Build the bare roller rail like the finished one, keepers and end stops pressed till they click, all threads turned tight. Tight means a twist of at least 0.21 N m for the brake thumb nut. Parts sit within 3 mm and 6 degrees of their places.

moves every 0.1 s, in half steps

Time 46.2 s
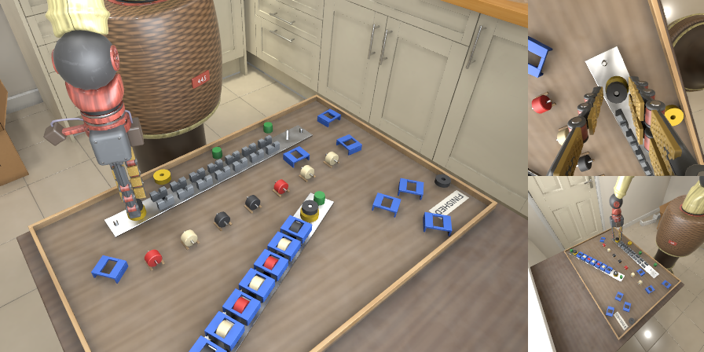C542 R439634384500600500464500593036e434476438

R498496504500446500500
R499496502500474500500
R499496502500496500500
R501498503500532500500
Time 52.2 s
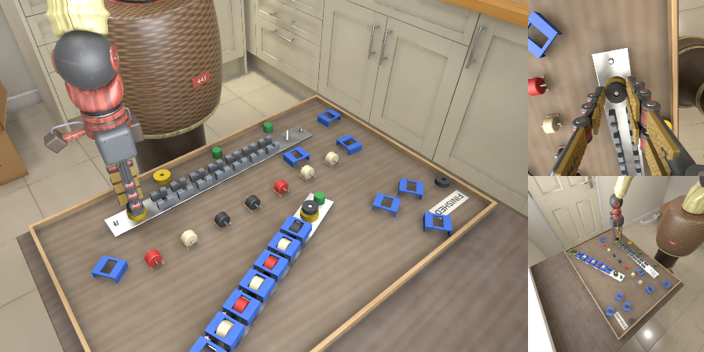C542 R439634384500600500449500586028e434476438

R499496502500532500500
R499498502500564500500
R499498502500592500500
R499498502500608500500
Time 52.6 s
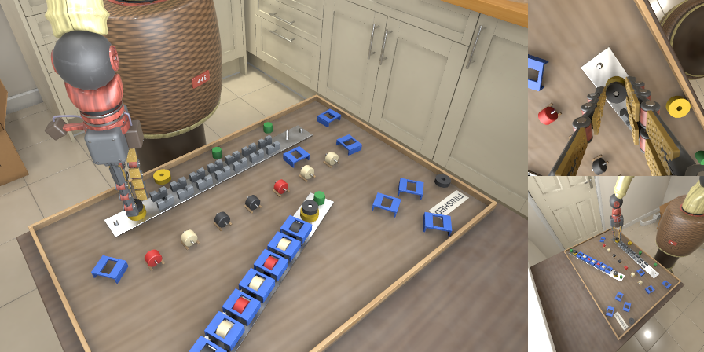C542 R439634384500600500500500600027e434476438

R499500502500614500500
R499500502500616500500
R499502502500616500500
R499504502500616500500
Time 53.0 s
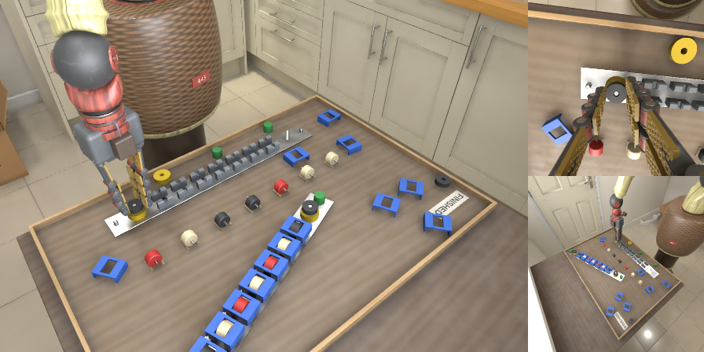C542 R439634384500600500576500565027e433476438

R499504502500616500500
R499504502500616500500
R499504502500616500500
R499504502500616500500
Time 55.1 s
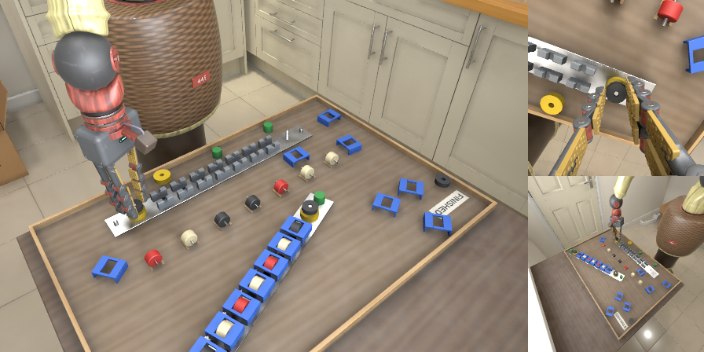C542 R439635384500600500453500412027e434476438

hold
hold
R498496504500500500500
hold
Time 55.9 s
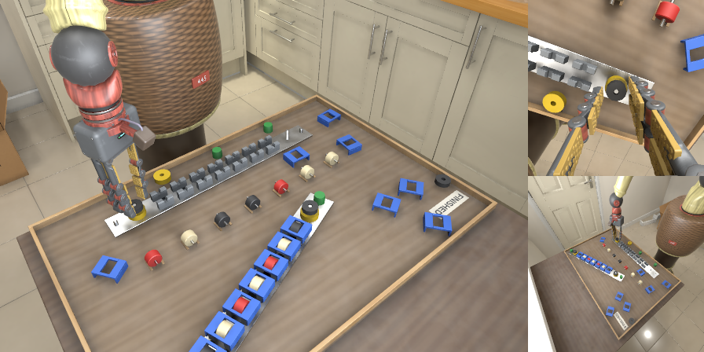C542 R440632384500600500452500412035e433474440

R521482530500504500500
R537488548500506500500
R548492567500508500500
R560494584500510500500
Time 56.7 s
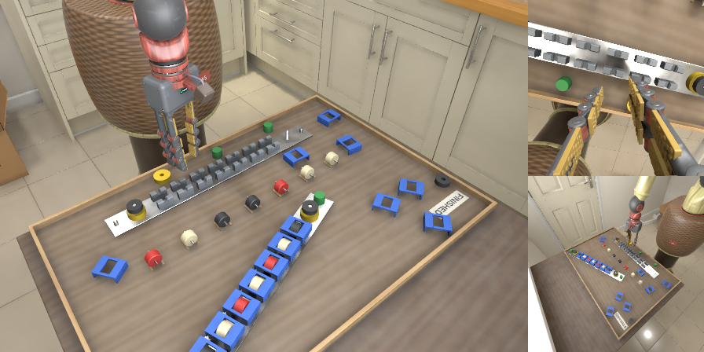C542 R462629414499600499441499419035e448465455

R554508577503510499500
R543510558501508498500
R532510544501506498500
R519506529501504498500
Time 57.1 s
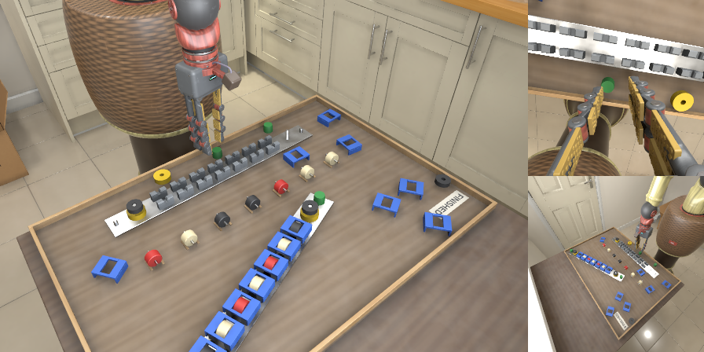C542 R472632427499600499436499423035e455465460

R509502518
R503500508
hold
hold
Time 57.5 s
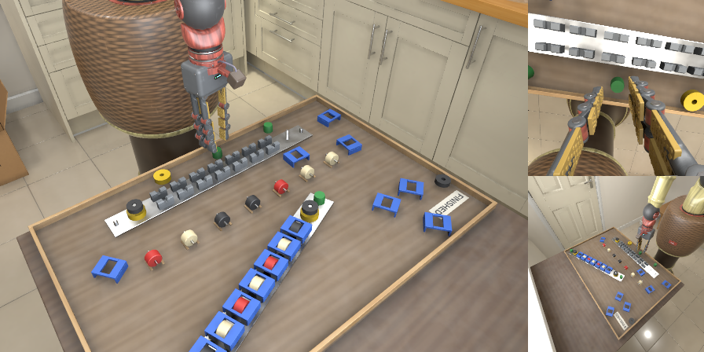C542 R474633429500600499436499424035e457465461

hold
hold
hold
R498498499
hold
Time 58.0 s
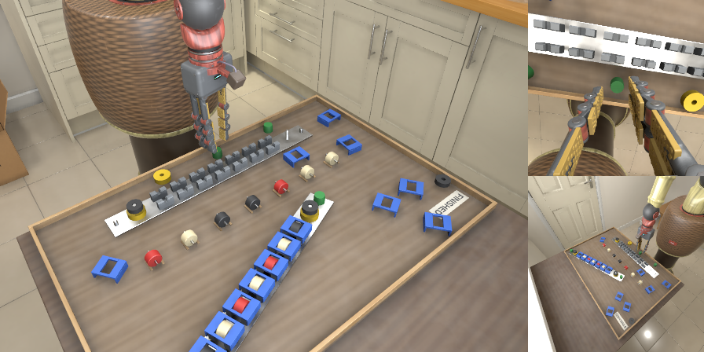C542 R474633429500600500436500423035e457465460

hold
hold
R501506503
R504516502
R502524501
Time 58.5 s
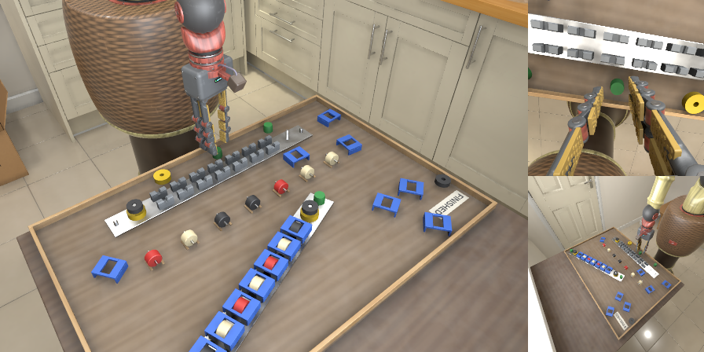C542 R474635429500600500436500424035e457467459

R500522500500502500464
R498516504
R498508504
R499502502
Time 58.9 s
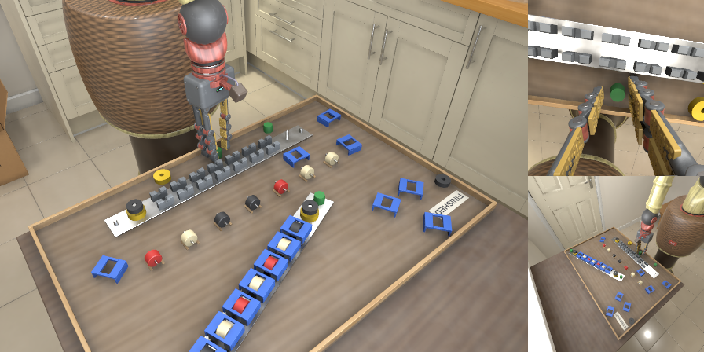C542 R474639429500600500435500424032e459470457

hold
hold
hold
hold
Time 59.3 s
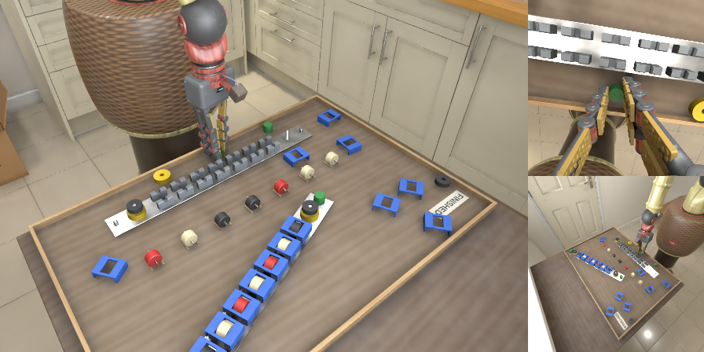C542 R474639429500600500435500424019e459470456

hold
R497474501
R496452500500498500500
R489452490500494500500
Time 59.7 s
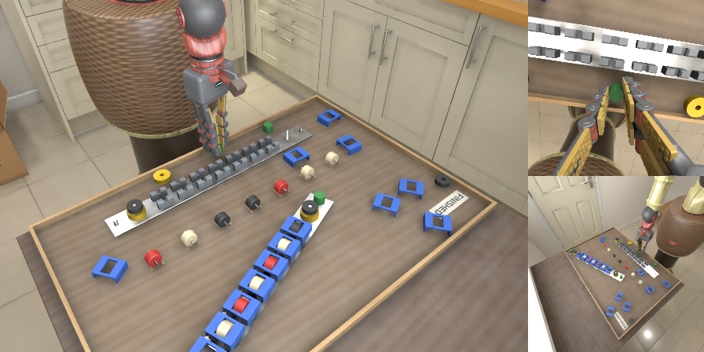C542 R474634428500600499435500424019e457467459

R477466478500490500500
R462478458502484501500
R449484440502478501500
R438490426500474500500
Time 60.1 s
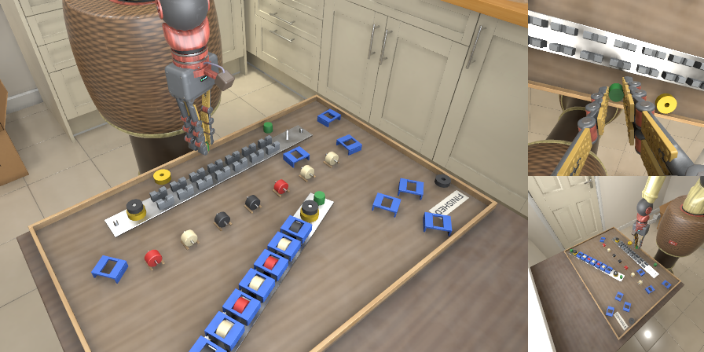C542 R467629420500600501445500417019e450464457

R429494417498472499500
R425494416498472499500
R425496416499470502500
R426496414498470504500
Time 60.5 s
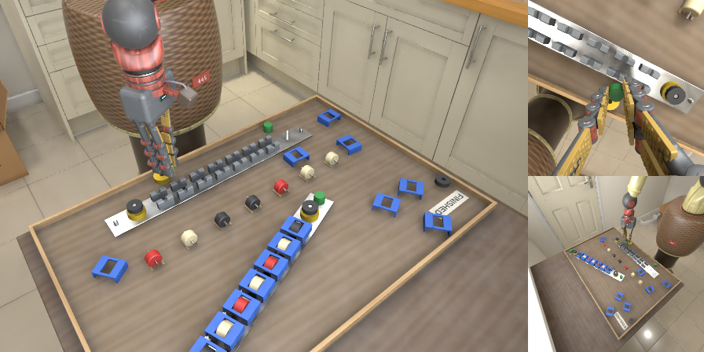C542 R451629401501600501464501407019e440467449

R429496417499470502500
R434500424497472501500
R441504434497476501500
R455506450497480501500
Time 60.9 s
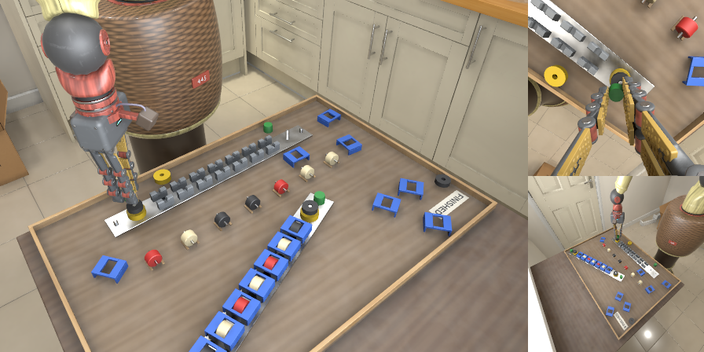C542 R436629384501600501484501401019e431472441

R469504463499484502500
R479504479499490502500
R488502488497494501500
hold
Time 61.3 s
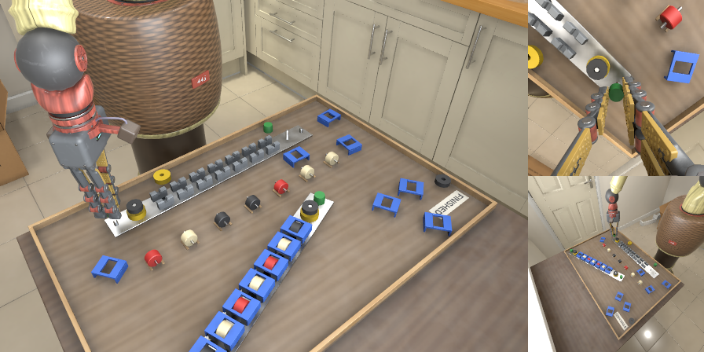C542 R431631378500600500492500400019e428475437

hold
hold
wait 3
R501496503
hold
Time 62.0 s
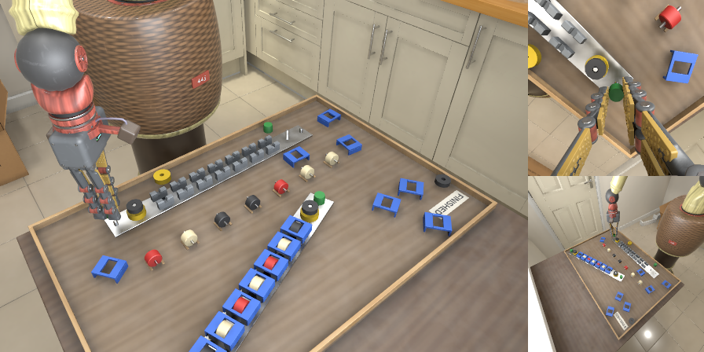C542 R431631378500600500493500400019e429475437

hold
hold
R499502502
R499506502
R499510502
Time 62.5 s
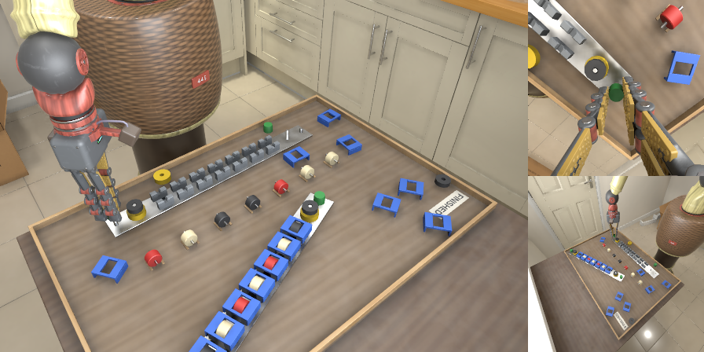C542 R431632378500600500493500400019e429476437

R499512502
R499514502
R499514502
R500512504
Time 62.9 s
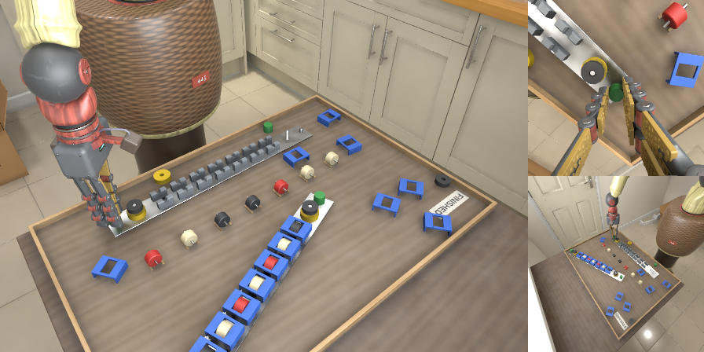C542 R431636377500600500493500400019e429479435

R500510504
R500508504
R499508502
R499510502
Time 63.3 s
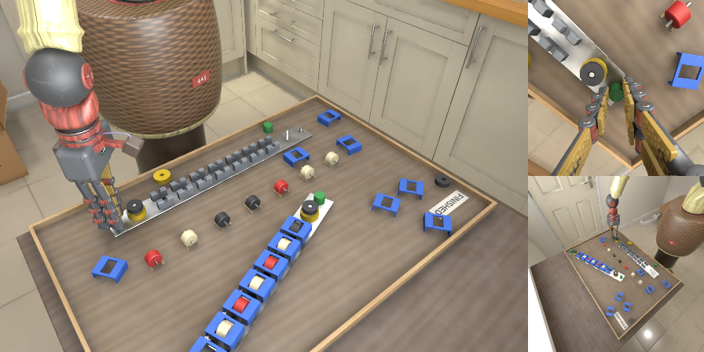C542 R431637377500600500493500400019e429480434

R498514504
R498518504
R500522504
hold
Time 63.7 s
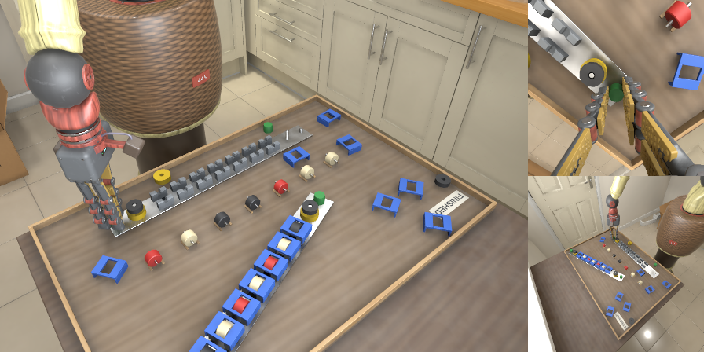C542 R431638377500600500492500400019e429481433

hold
R498512504
R498506504
R498498504
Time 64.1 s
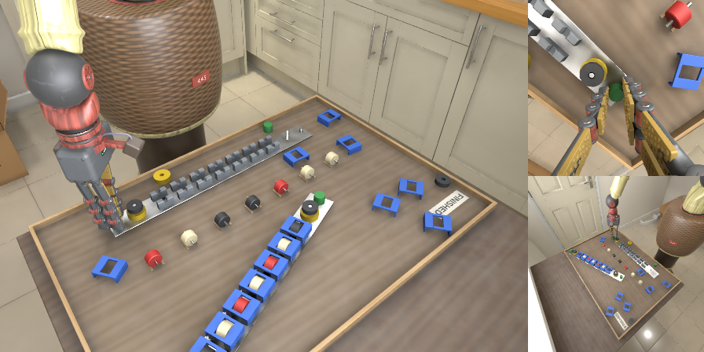C542 R431638377500600500493500400019e429480434

R498494504
R498492504
hold
hold
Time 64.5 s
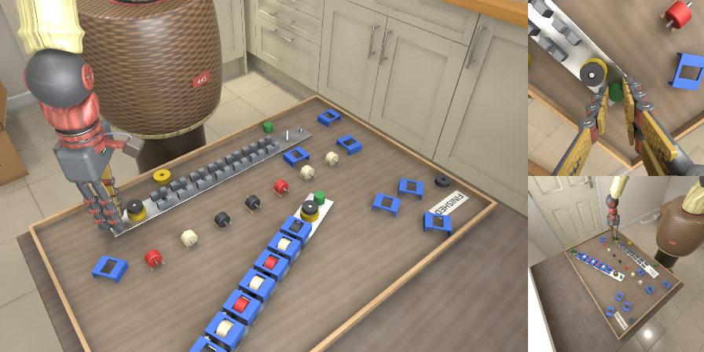C542 R431638377500600500493500400019e429480434

R498492504500500500510
hold
hold
hold
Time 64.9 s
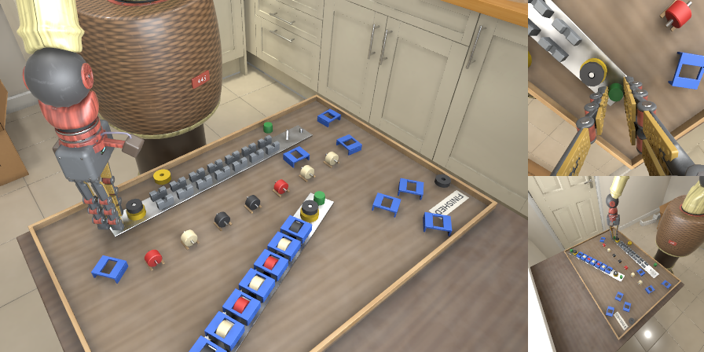C542 R431637377500600500493500400024e429480434

hold
hold
R501486503
R501464503
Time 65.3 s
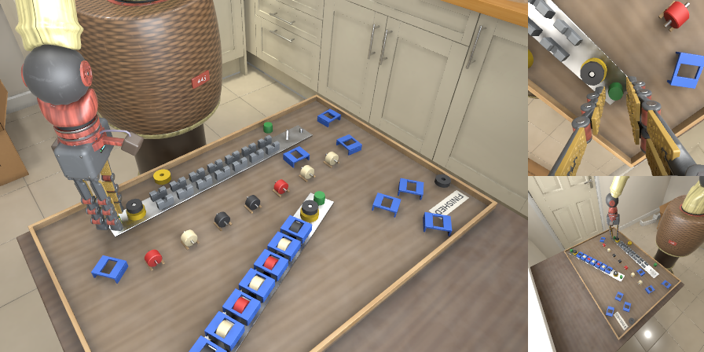C542 R431635377500600500493500400029e429479435

R503456508500504500520
R508468521500512500500
R518484537500522500500
R527492555500530500500
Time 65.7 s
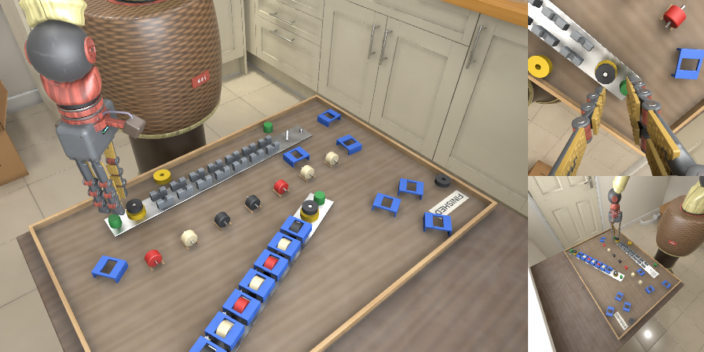C542 R434630383500600500481500402029e430473439

R533494571500536500500
R538494582500542500500
R539498585501544498500
R537504580501540498500
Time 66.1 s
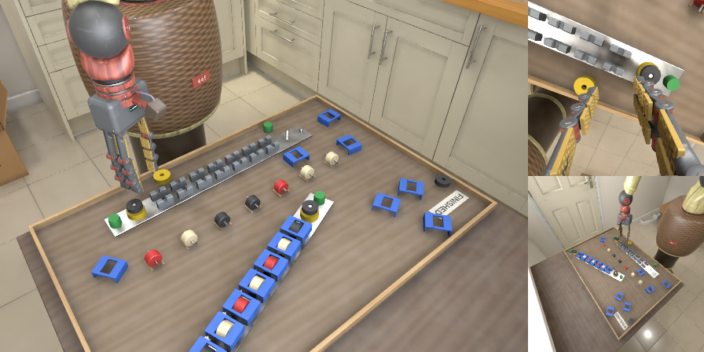C542 R442630400500600499452500412049e435468447

R529510565502534501500
R523510549502528501500
R516506532501520498500
R508502521501512498500
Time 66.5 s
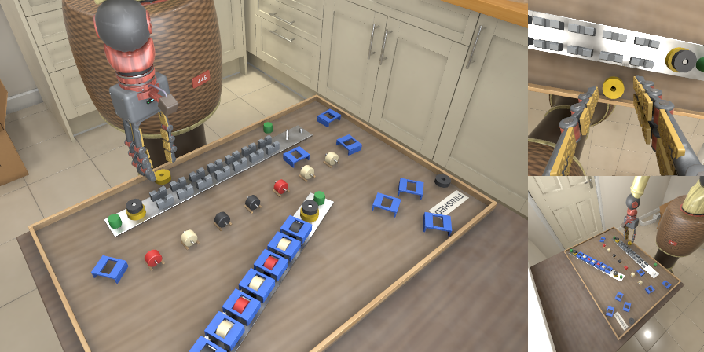C542 R447632409500600500436500423049e438467450

R502500514
hold
hold
hold
R502510501
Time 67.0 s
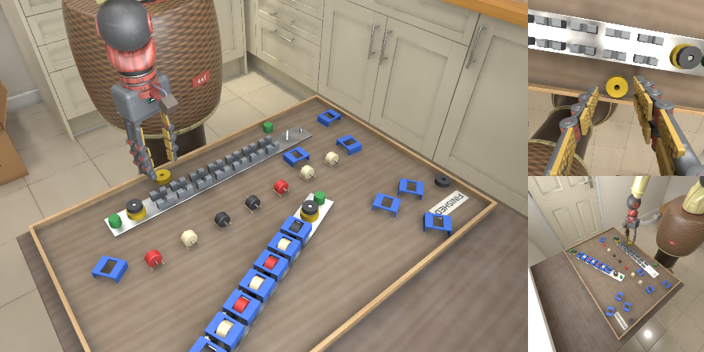C542 R447633410500600500435500424049e439467450

R502524501
R501528503
R501520503498500499460
R500512504498500499460
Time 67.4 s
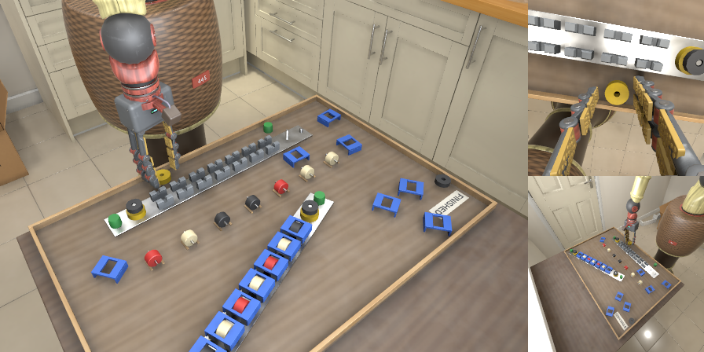C542 R448638410500600500435501424049e440472447

R498506504499500502460
R499502502
R499498502500500500460
R501498503498500499461
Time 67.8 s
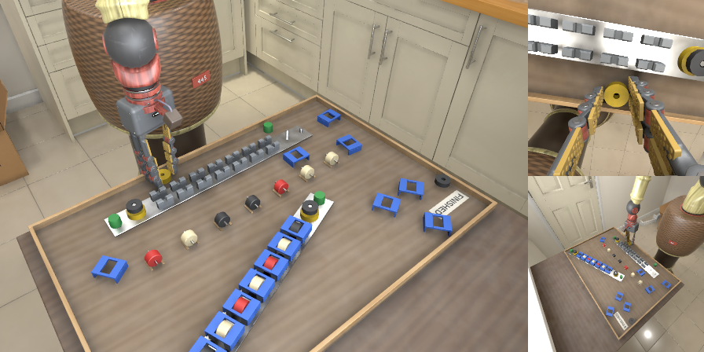C542 R447640410500600500436500424034e440473446

hold
hold
hold
hold
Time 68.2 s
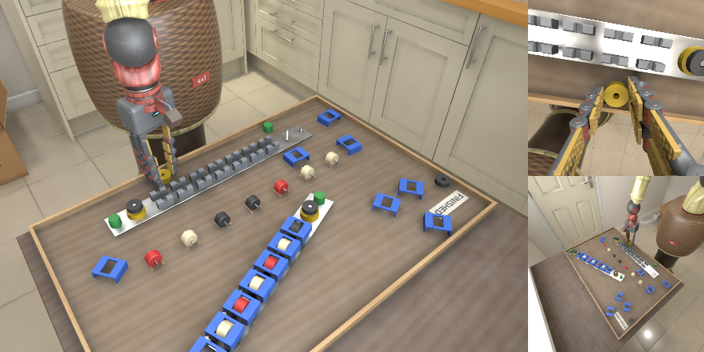C542 R448640410500600500435500424033e440473446

R499472502e496486518
R503450504e496468531
R515450511500494500500e506470529
R533466520502486501500e519482520
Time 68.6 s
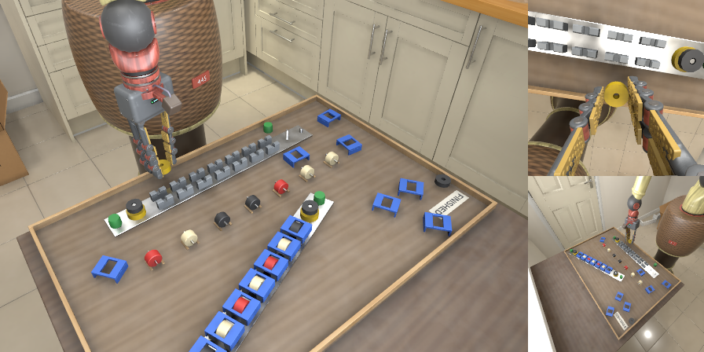C542 R449632410500600499437499423032e440467452

R557482529502476501500e535492519
R578488537501468498500e546494524
R597492548501462498500
R607492555501458498500
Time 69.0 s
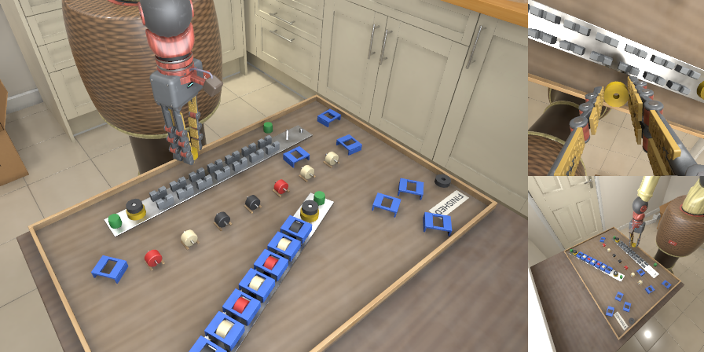C542 R465630418499600500456500410032e449465457

R612494558501458498500
R614496559501458498500
R614496559501458498500
R610496557502458496500
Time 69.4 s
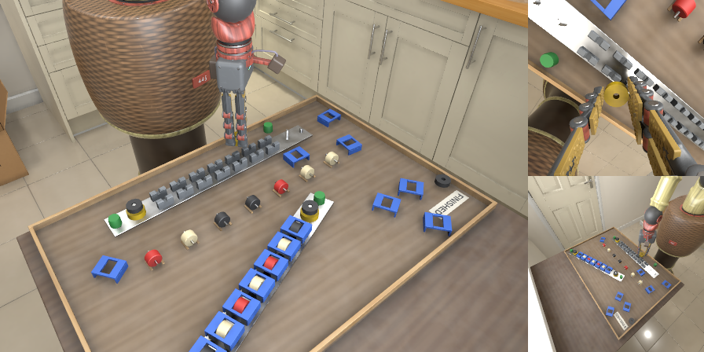C542 R490629430498600499486499401032e464465465

R602500551502460496500
R589502545502464496500
R570502535502470496500
R550502526501478498500
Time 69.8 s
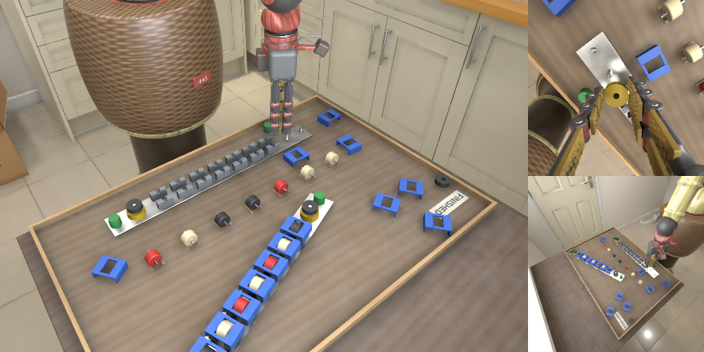C542 R510630440499600499513499401032e475467472

R529502514501486498500
R517500506501492498500
hold
hold
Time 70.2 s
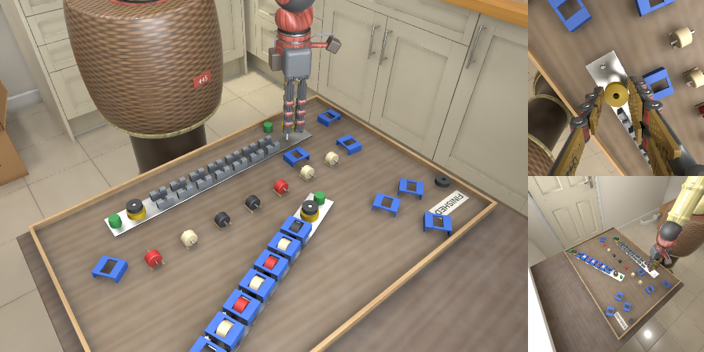C542 R515631442500600500520500402032e478468473

hold
R497498501
R497498501
R496498500
R495498497
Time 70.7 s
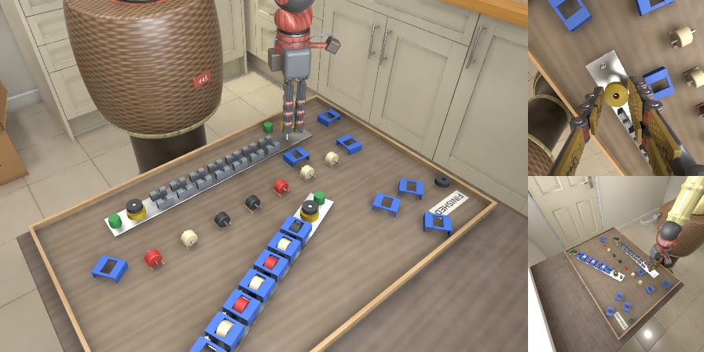C542 R514631442500600500520500402032e478468473

hold
hold
hold
R497502501
R497506501
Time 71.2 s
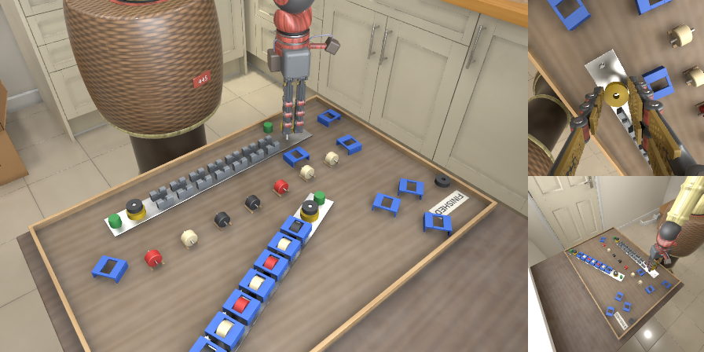C542 R514631442500600500520500402032e478468472

R496514500
R498518499
R498524499
R498520499
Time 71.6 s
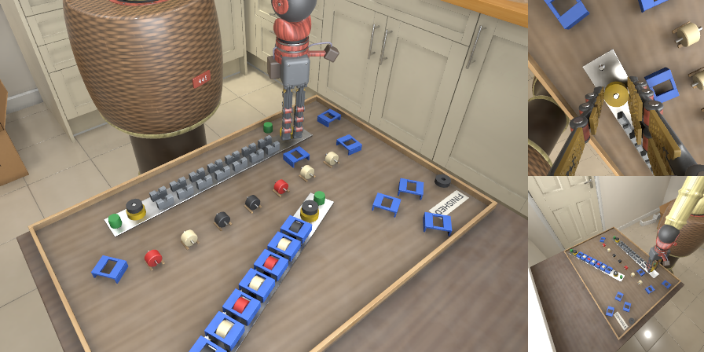C542 R514636442500600500520500402032e480472471

R498514499
R497506501
R497500501
hold
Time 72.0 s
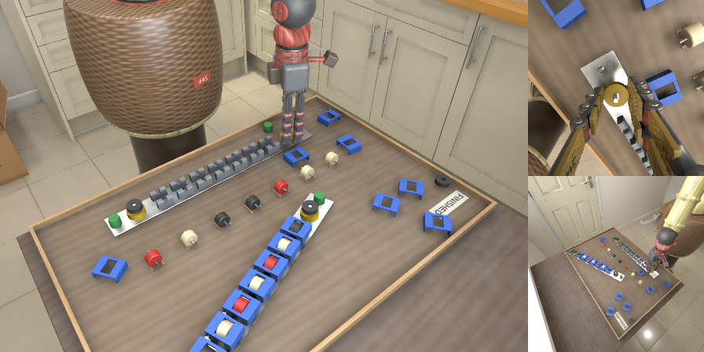C542 R514638442500600500520500402032e481473470

hold
R497498501500500500511
hold
hold
hold
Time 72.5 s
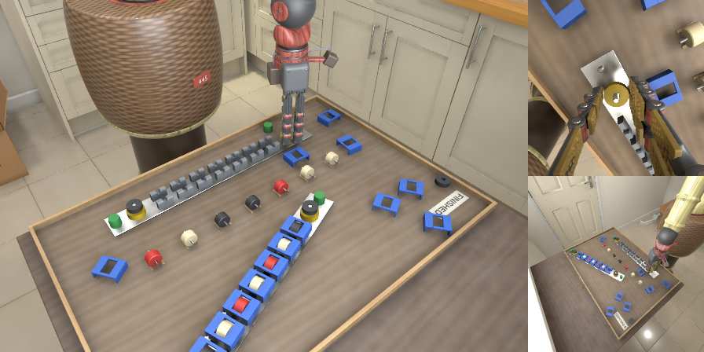C542 R514638442500600500520500402039e481473470

hold
hold
R498484499
R498460499
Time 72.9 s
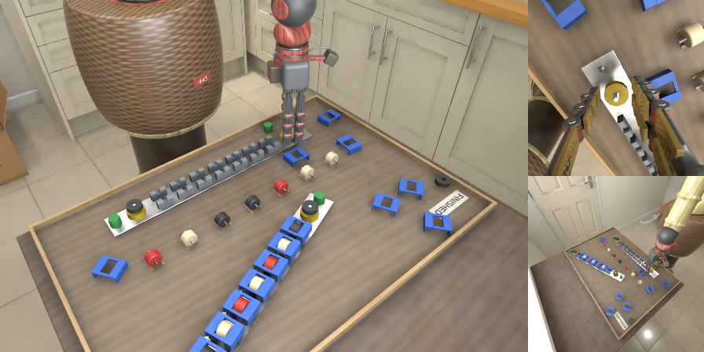C542 R514636442500600500520500402044e481473470

R506452496
R519466489500498500500
R541484479502496501500
R565492466500494500500
